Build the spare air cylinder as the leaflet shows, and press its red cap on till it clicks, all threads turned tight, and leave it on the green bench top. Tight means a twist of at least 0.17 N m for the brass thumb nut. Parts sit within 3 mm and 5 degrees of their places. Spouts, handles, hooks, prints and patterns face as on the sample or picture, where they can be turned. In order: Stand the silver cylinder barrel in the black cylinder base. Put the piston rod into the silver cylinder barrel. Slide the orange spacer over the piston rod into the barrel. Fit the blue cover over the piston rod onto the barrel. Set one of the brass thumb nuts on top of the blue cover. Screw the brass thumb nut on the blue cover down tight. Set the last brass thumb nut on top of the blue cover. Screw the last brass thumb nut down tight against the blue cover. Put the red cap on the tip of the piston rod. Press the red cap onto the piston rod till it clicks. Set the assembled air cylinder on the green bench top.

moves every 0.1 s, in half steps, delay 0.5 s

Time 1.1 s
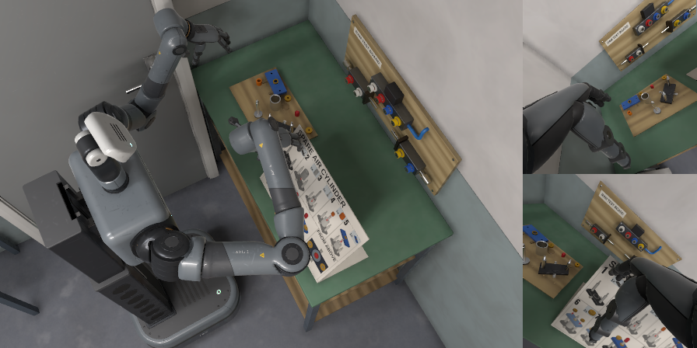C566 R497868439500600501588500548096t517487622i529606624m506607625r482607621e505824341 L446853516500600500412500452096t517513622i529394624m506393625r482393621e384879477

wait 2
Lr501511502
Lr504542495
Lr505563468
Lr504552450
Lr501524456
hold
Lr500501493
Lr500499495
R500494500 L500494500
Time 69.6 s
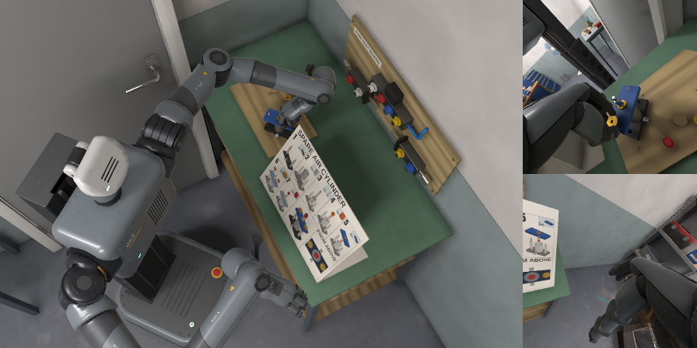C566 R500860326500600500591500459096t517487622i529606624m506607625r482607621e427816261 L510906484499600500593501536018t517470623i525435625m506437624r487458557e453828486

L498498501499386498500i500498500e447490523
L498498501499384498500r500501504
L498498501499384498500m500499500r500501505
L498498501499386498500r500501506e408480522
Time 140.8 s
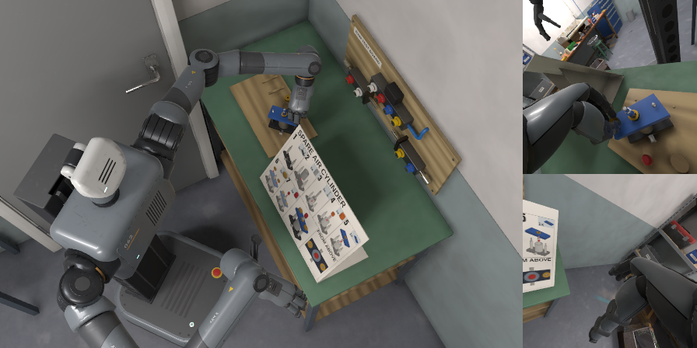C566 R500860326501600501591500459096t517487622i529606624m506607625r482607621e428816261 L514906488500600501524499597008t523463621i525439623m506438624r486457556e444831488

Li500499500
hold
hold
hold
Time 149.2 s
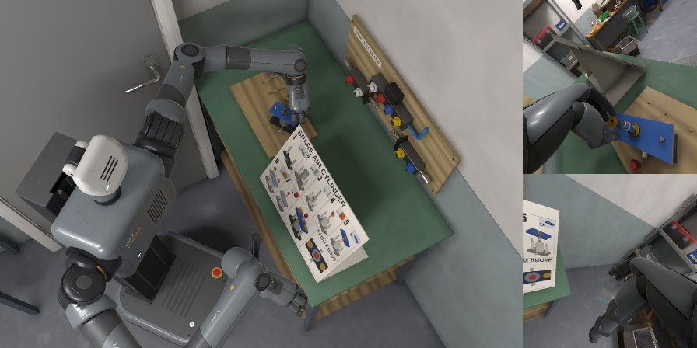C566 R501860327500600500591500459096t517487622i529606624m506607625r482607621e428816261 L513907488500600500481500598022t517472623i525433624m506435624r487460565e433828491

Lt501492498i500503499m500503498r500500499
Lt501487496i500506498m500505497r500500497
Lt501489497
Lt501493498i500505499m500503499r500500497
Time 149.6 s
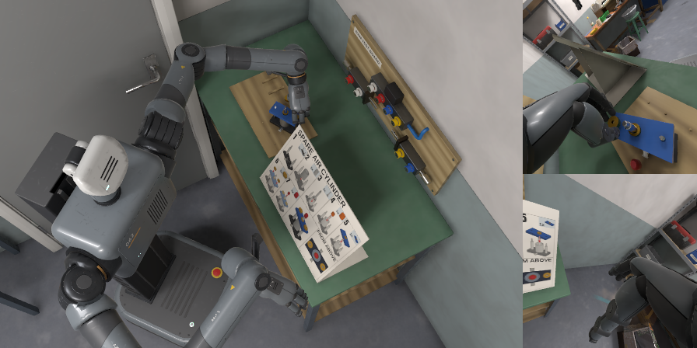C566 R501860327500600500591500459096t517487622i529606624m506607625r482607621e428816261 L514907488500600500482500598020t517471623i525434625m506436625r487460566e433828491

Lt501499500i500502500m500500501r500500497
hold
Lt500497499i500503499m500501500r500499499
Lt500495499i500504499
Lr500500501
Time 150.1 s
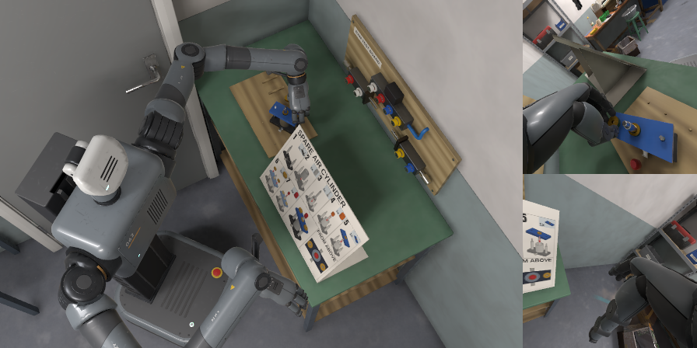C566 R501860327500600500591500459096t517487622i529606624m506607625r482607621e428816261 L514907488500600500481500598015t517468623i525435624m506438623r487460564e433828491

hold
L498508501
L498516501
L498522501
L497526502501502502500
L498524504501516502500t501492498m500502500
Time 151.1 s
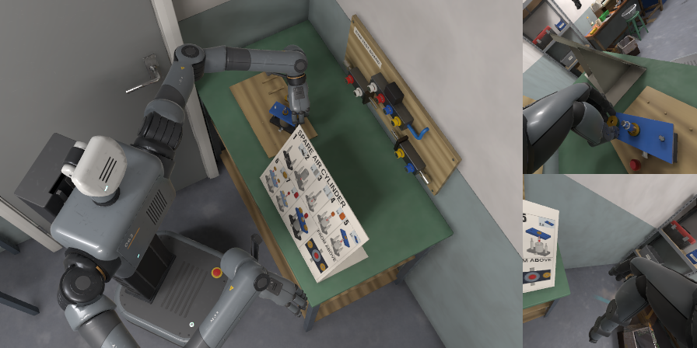C566 R500860327501600501591500459096t517487622i529606624m506607625r482607621e428816261 L513908488501600500482500598017t516470623i525435624m506437624r487459562e434829491

L493524507501594502500t499488497
L493524510502596503500t498487496i499508498r500500499
L493524510504592502500t499486496i499509498m500503499
R503498508 L492524513503572500500t500485496m500503499r500500498
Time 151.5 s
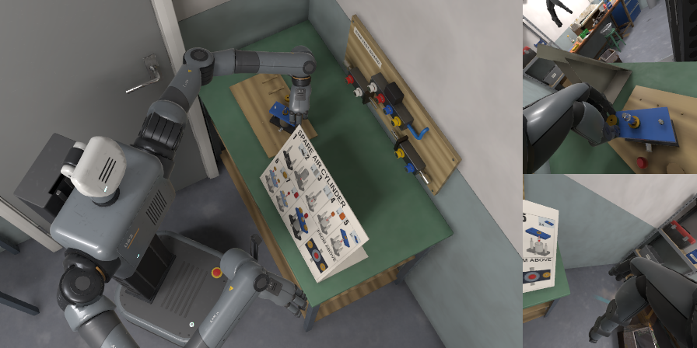C566 R500860326501600501591500459096t517487622i529606624m506607625r482607621e428816261 L514908488501600500514500599016t518469623i525434624m506439624r487459562e440831489

L494524516502550499500t501485496i499511498m500503499
L496524515502526499500t502489496i499509498m500501499r500499498
L497524512502510499500t502491497r500499498
R503500508 L498524511t502493498i499508499m500499501r500499498
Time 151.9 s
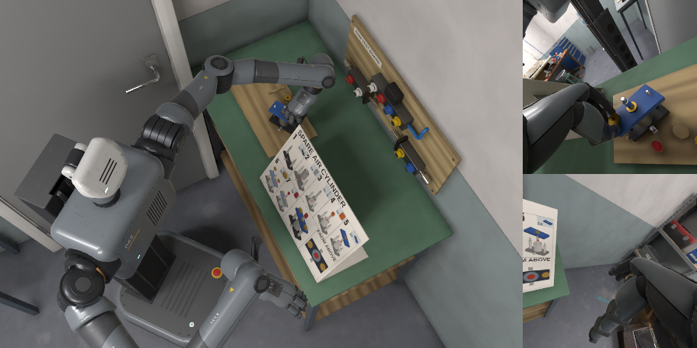C566 R500861326500600501591500459096t517487622i529606623m506607625r482607621e427816261 L515908488500600499574501567014t518468623i525433624m506442623r487458561e455833483

R502500506 L500522510t502494498i499507499m500498501
Lm500499501
Lt501495499i500505499
L500516510t500498500i500502500
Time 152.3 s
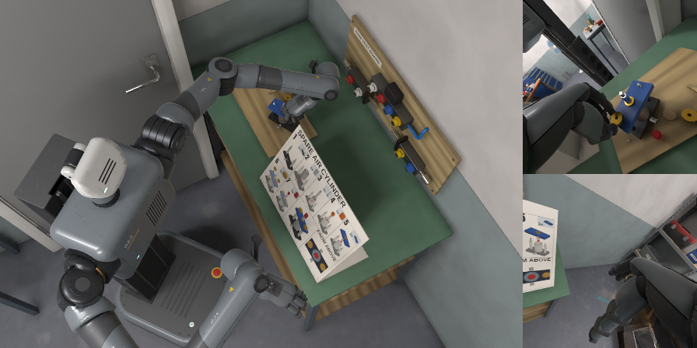C566 R500860326501600501591500459096t517487622i529606624m506607625r482607621e428816261 L514908488499600499590501543008t516464622i525435624m506445622r487458559e457833482

L500510510t500501500i500499500
L501504509t500501500i500498500m500499500
L500498507t500502500i500497500m500498500
L500494503t500503500i500497500m500497500
R499500498 L500494500t500506500i500495500m500492500r500501502
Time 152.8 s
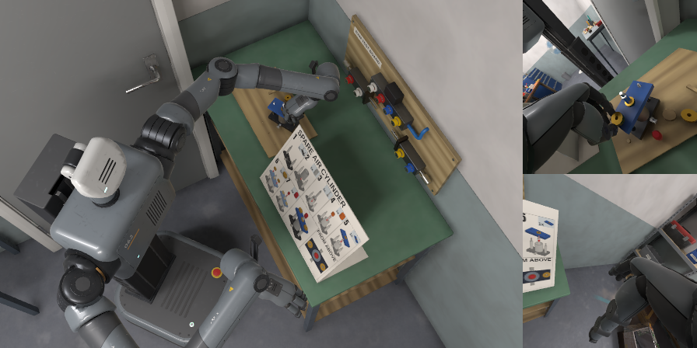C566 R500860326501600501591500459096t517487622i529606624m506607625r482607621e428816261 L514908488499600500591501542009t516465622i525435624m506444623r486457557e457833482

Lt501507500i501494500m500491501r500501505
L502498499t501506501i500496501m500492502r500501505
L502500499t501504501i500500501m500495502r500501505
R500500500 Li500503500m500497501r500501505
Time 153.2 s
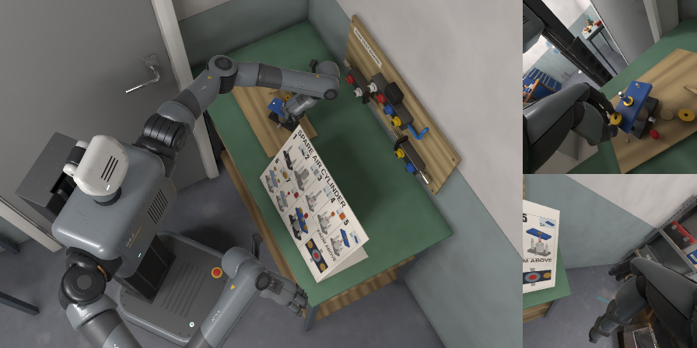C566 R501860327500600500591500459096t517487622i529606624m506607625r482607621e428816261 L514908490500600500591500542013t515467623i525432624m506442623r486457557e457832482

Li500504500
Lt500501500
L498500501
R501500502 L497500502r500500501
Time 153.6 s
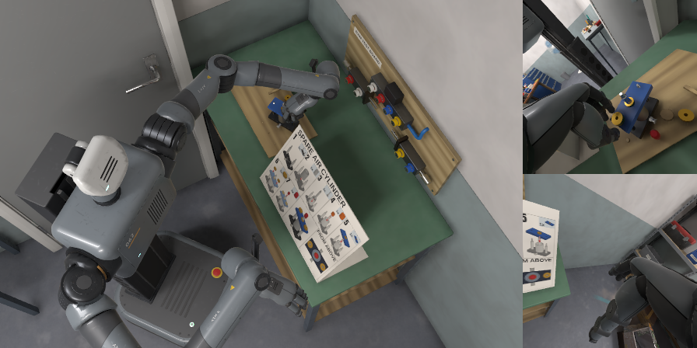C566 R500860327500600500591500459096t517487622i529606623m506607625r482607621e428816261 L514907489500600500591500542028t516474623i526426625m506433624r487459562e456832483

hold
L500500500
L500496500t500501500i500498500m500498500
L500482500500498500500e500476507
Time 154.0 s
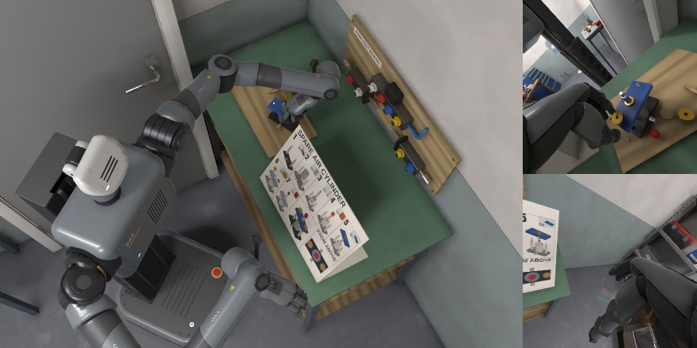C566 R500860327500600500591500459096t517487622i529606624m506607625r482607621e427816261 L514907489500600500591500542029t516476624i526430625m506431625r487459566e457832482

L500468500500490500500e501460512
L498476501500472500500e493470510
L497492502500456500500
L495500503500446500500
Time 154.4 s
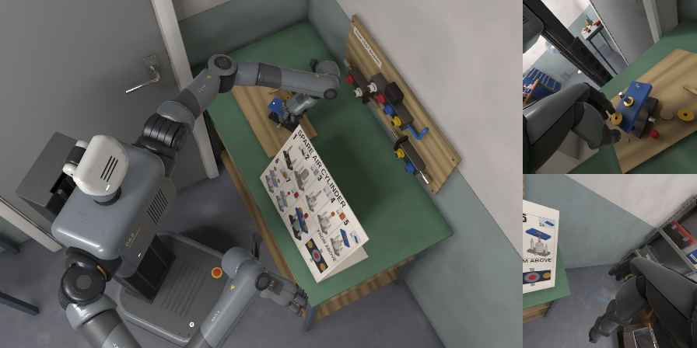C566 R501860327500600500591500459096t517487622i529606624m506607625r482607621e428816261 L514907489500600500591500542029t516476624i526431625m506431625r487459567e456832483

L496500505499442498500
L496498505499442498500
L495498503498442501500
L497498502498442501500
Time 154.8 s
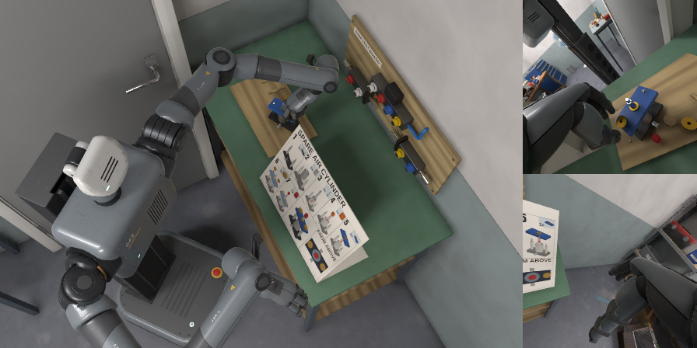C566 R501860327500600501591500459096t517487622i529606623m506607625r482607621e428816261 L514903490500600500584500554032t516477624i526429625m506429625r487459567e456826484

L496500505499442498500
L496500505499442498500
L495500503500444500500
L495498503500452500500
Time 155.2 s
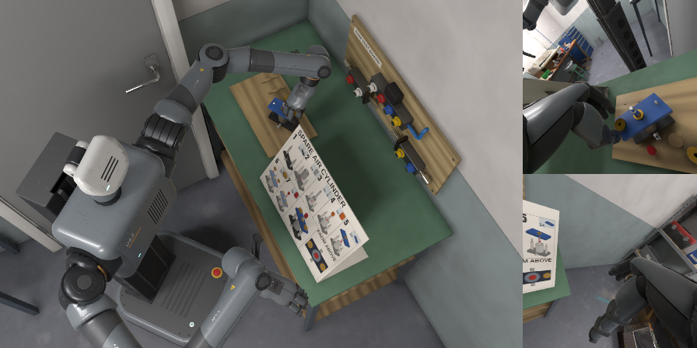C566 R501860327500600500591500459096t517487622i529606624m506607625r482607621e428816261 L513903491500600500553499585032t516477624i526429625m506429625r487459567e451825487

L497498502499464498500
L498500501499480498500
hold
hold
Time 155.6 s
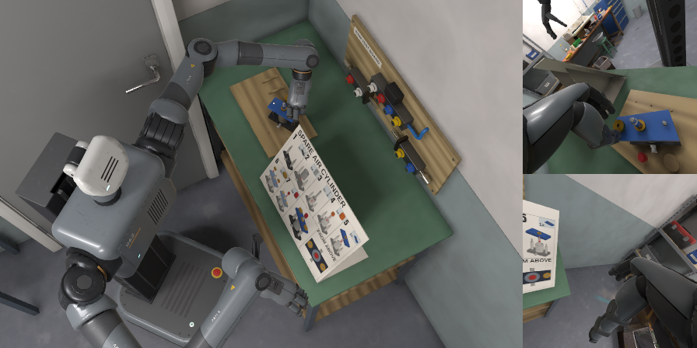C566 R501860327500600500591500459096t517487622i529606624m506607625r482607621e428816261 L512903491500600500512500599032t516477624i526429625m506429625r487459567e443822490

hold
L500500500
hold
hold
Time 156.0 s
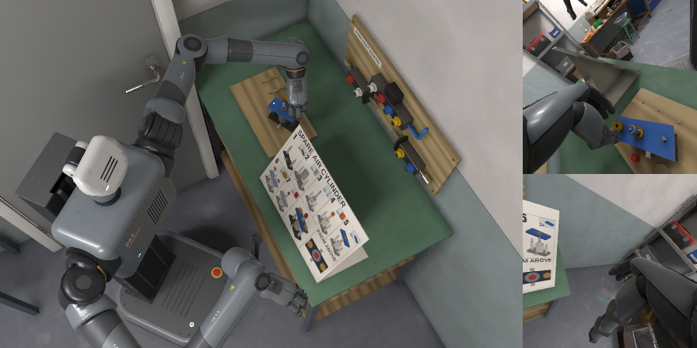C566 R501860327500600500591500459096t517487622i529606624m506607625r482607621e428816261 L511903492500600500489500599032t516477624i526429625m506429625r487459567e435821492

L498508504t501499500i500502500m500502500
L496516505
L498520504
L500518500
L500510500
L500504500
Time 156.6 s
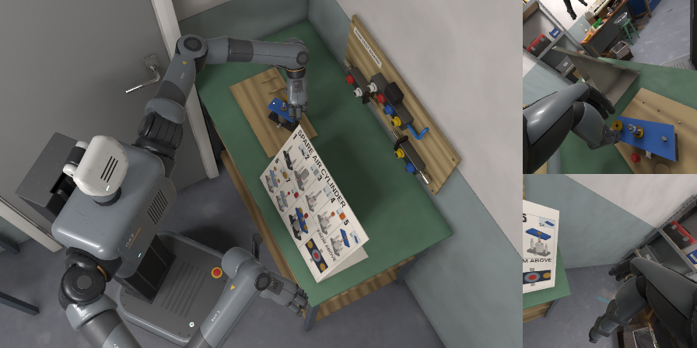C566 R501860327500600500591500459096t517487622i529606624m506607625r482607621e428816261 L512903492500600500490500599032t516477624i526429625m506429625r487459567e436821492

hold
Lt500498500i500504500m500503500
Lt500495500i499506500m500505500
Li499506500m500505500
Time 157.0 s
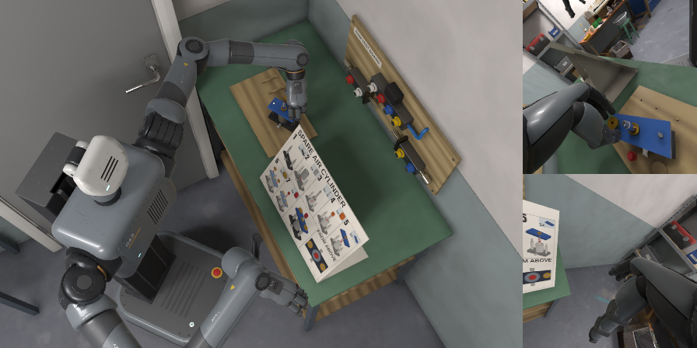C566 R501860327500600500591500459096t517487622i529606624m506607625r482607621e428816261 L511907492500600500490500599029t517476624i526431625m506431625r487459567e436823492

Lt500496500i500502500m500505500
Lt500496500m500500499
Lt500495499i500505499m500503499r500500499
Lt501488496i499510497m500507497r500500497
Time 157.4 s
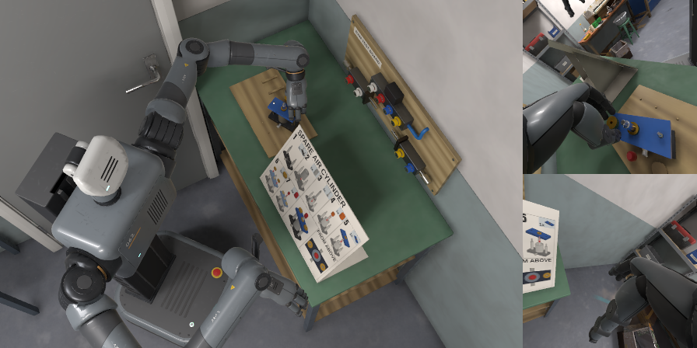C566 R501860327500600500591500459096t517487622i529606624m506607625r482607621e428816261 L511907492500600500490500599028t517476624i525431625m506431625r487459567e436824492

Lt501485495i499511496m500510496
Lt501489496i499509497m500507497r500500497
L498500501t501490497r500500497
Lt500497499i500505499m500503499r500500497
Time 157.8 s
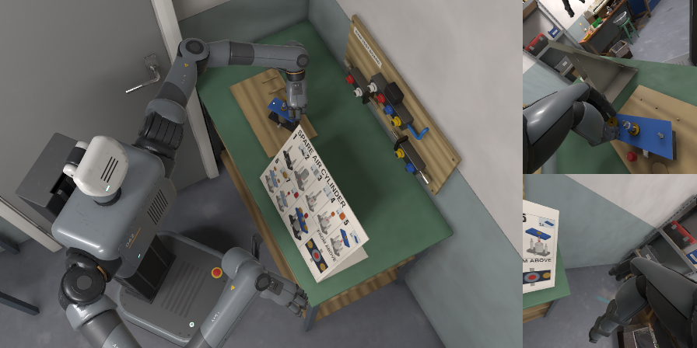C566 R501860327500600501591500459096t517487622i529606624m506607625r482607621e428816261 L511907492500600500490500599019t517470624i525435625m506435625r487459567e436824492

Li500502500r500500497
Lt500498500r500499498
Lt501497499i500503499m500503499
Lt501496499m500504499
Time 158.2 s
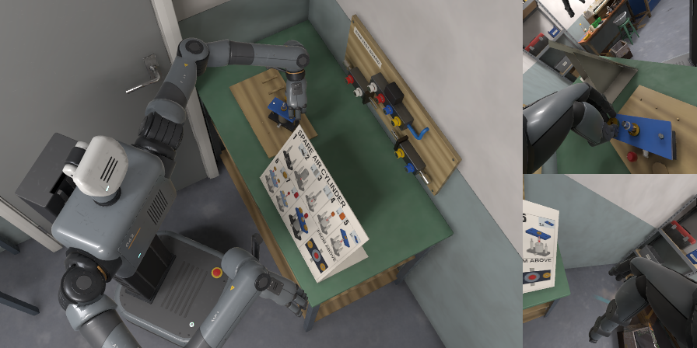C566 R501860327500600501591500459096t517487622i529606624m506607625r482607621e428816261 L511906492500600500490500599010t517465621i525439624m506437624r487459563e436823492

L500506503t501495499i500504499r500500499
L498510504t501494498m500505498r500499498
L498516504501502502500
L498518504501514502500t501496499i500503499m500504498r500499498
L497520507501526502500t501497499i500502499m500503499
L497520507501538502500t500498499
L497520507500548503500t499497499i500503499e543516484
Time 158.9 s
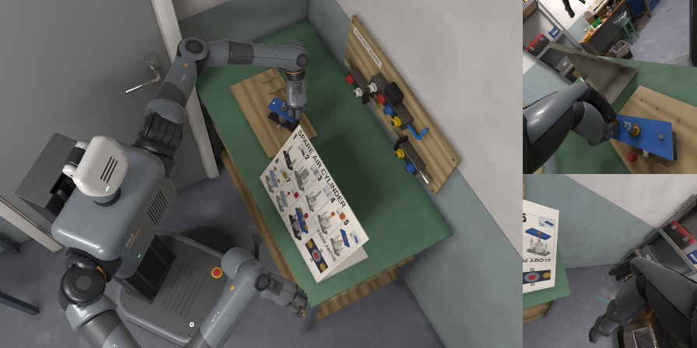C566 R500860327500600501591500459096t517487622i529606624m506607625r482607621e428816261 L511906492500600500490500599008t517464621i525441624m506438624r487458560e436823492

L497520507500552503500t499494498i500505498m500505498
L497520507501552502500t499490497i499507498m500507497
L496520505501544502500t498490497i499508498m500508497
L496520505500536503500t497488496i499509497
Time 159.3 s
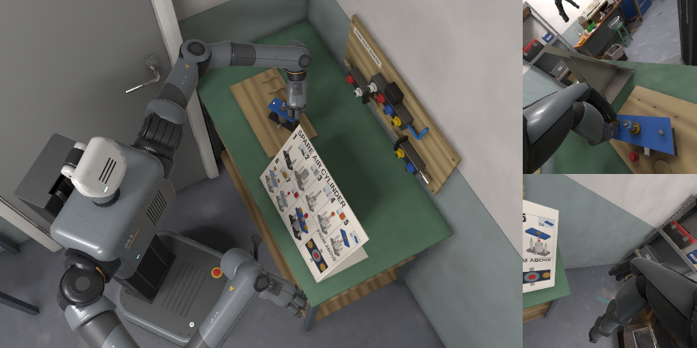C566 R500860326501600501591500459096t517487622i529606624m506607625r482607621e428816261 L511906492501600500500500600008t518464621i525440624m506438624r486457557e439825491

L496520505498522501500
Lt497489497i499507498
Lt497490497i500506498m500507497
Lt497491497r500500499
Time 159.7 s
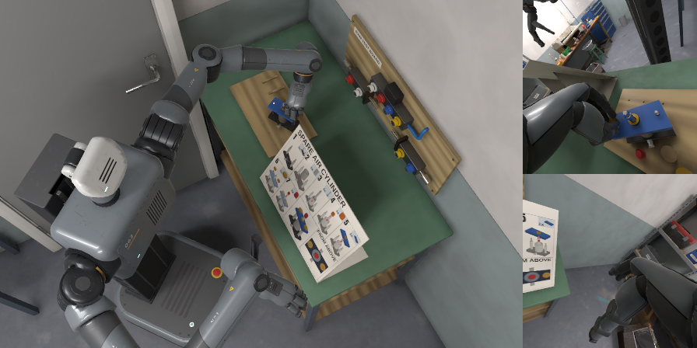C566 R500860326501600501591500459096t517487622i529606624m506607625r482607621e428816261 L512906492501600501535499594008t522463621i525439624m506437624r486457557e447827488

Lt497493498i500505499m500506498
L498514504t496497499i500501499m500503498r500501502
L500510503t495506501i501494501m500498500r500501505
L501506502t495512502i501489501m500494501r500502509
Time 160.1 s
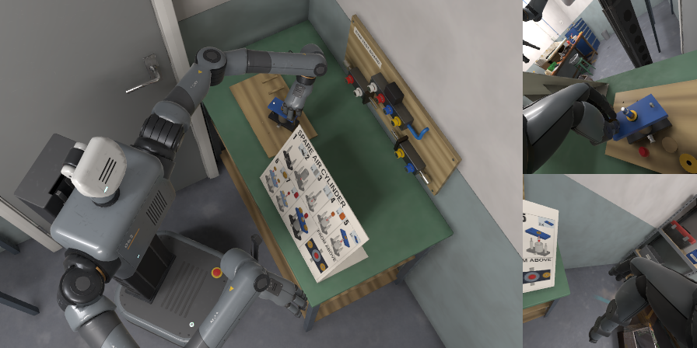C566 R500860326501600501591500459096t517487622i529606624m506607625r482607621e428816261 L511906493501600500550499587007t522463621i525441623m506437624r486457557e450828487

L501500502t495514502i501489501m500494501r500501508
L500498500t496515502m500494501
L500496497t499505501i500498501r500500502
L499496498m500499500
Lt501498500i500501500m500501500
hold
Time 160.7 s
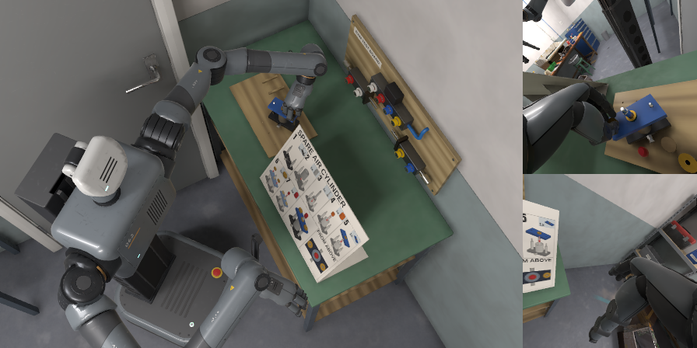C566 R500860327500600501591500459096t517487622i529606624m506607625r482607621e428816261 L511906493501600500550499587013t519465621i525436624m506435624r487459561e449828487

hold
hold
hold
L500500497500484500500
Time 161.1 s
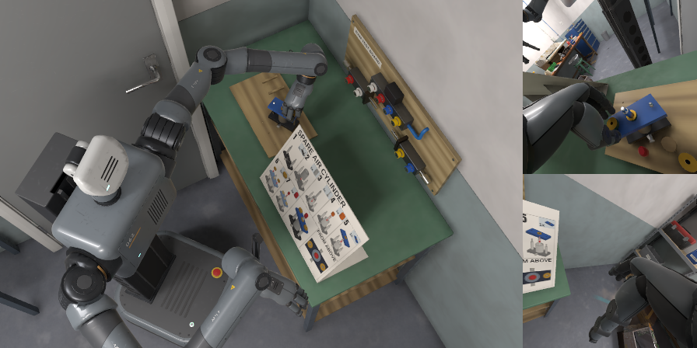C566 R501860327500600500591500459096t517487622i529606624m506607625r482607621e428816261 L511906493500600500550500587031t516478624i526430625m506429624r487459566e449827487

L500500497500466500500
L499498498500454500500e470484514
L499498498500446500500
L500498497499446498500
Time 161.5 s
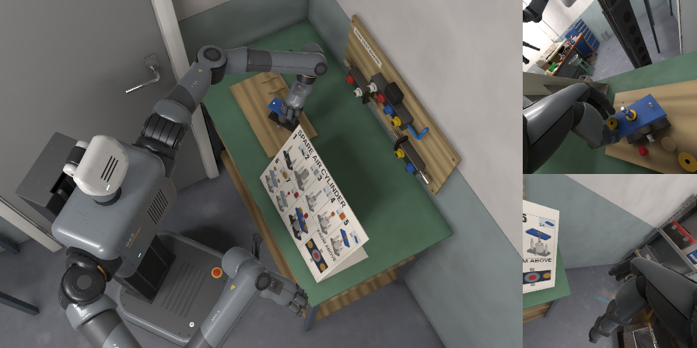C566 R501860327500600500591500459096t517487622i529606624m506607625r482607621e428816261 L512906493500600500550500587029t517476623i526431625m506431624r487459566e449827487

L499500498499450498500
L499506498500462500500
L500510500500478500500t500498500i500502500m500503500
L500508500499490498500t500496500i500505500m500505500
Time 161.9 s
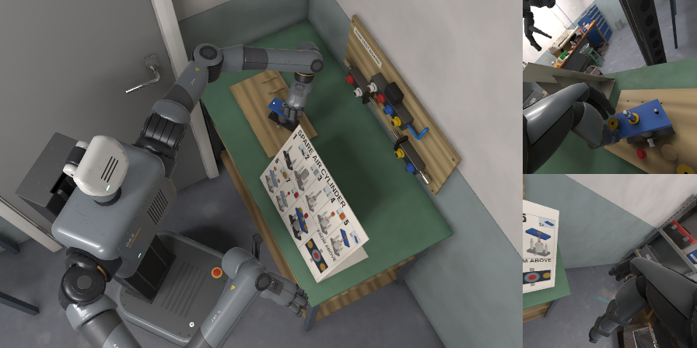C566 R501860327500600500591500459096t517487622i529606624m506607625r482607621e428816261 L511906493500600500530500595029t517476623i526431625m506431624r487459566e445826489

L500504500t500496500m500505500
Lt500496500i500505500m500504500
Lt500496500m500503500
Lt500495499i500502499m500503499
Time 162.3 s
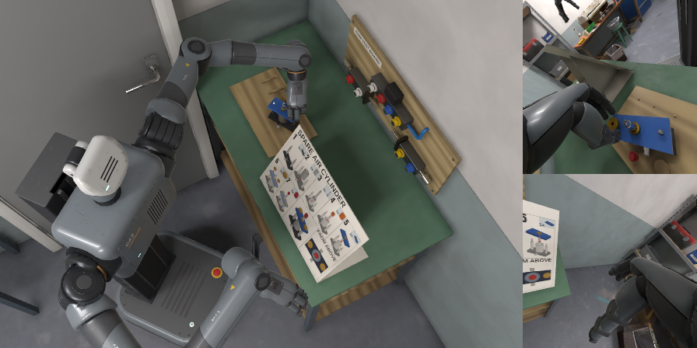C566 R501860327500600500591500459096t517487622i529606623m506607625r482607621e428816261 L511906492500600501494499600029t517476623i526431625m506431624r487459566e437823492

Lt501484495i499507497m500508496r500500498
Lt503476491i499512496m500512494r500500497
Lt502479493i499510497m500510496
Li499511497m500511496r500500497
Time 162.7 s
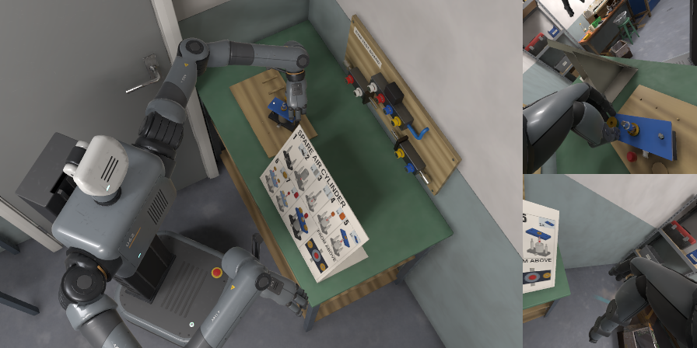C566 R501860327500600500591500459096t517487622i529606624m506607625r482607621e428816261 L511907492500600500490500599020t517472623i525435625m506435625r487459566e436824492

Lr500500497
Lt502482494i499510497
Lt502484495i499508498m500509497r500500497
Lt501486496i499507498m500508497
Lt501491498i500505499m500506498r500499497
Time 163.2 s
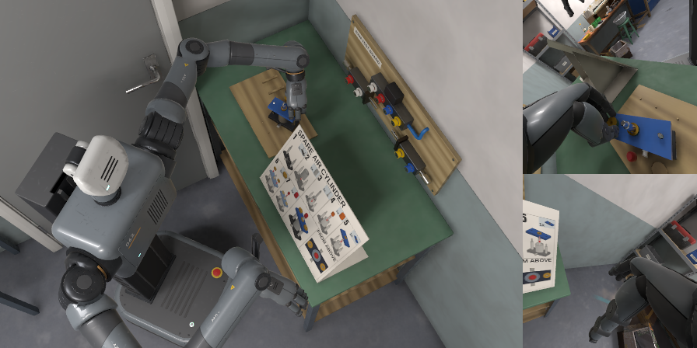C566 R501860327500600500591500459096t517487622i529606624m506607625r482607621e428816261 L511907492500600500490500600015t517469623i525437624m506437624r487459564e436824492

L500504500500502500500
L500506500500512500500r500499498e518502497
L498510501500524500500t501491497m500505498r500499499
L500512503501542502500t500491498i500504499r500499499
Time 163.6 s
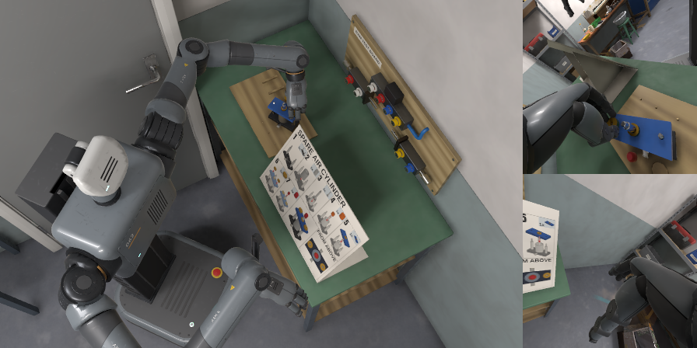C566 R501860327500600500591500459096t517487622i529606624m506607625r482607621e428816261 L511907492500600500490500600015t517469623i525438624m506437624r487459561e436824492

L500512503501556502500t499492498m500504498
L501510502501562502500t499490498m500506498
L501508502501562502500t498489497i500505498
L500508503501564502500t498488496i500506498
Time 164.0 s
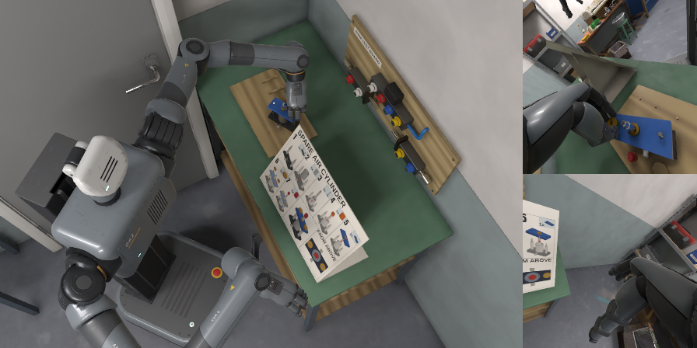C566 R500860327500600500591500459096t517487622i529606624m506607625r482607621e428816261 L511907492501600500494500600016t517470623i525437625m506437625r487458558e437823492

L497506502500562500500
L497506502501550502500m500504499
L500506503501534502500t497486496i499508498
L500506503500520500500t496484495i499509497m500505498
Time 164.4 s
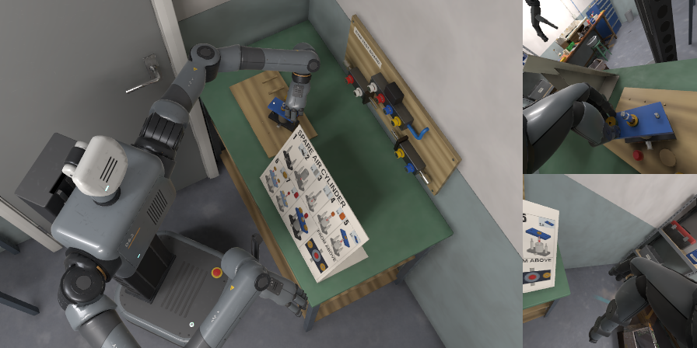C566 R500860327500600501591500459096t517487622i529606624m506607625r482607621e428816261 L511908492501600500530499595017t519470623i525437625m506437624r486457557e446827488

Lt498484495i499510497
Lt500486496i499509498m500503499
hold
Lt500489497i500507498m500502499
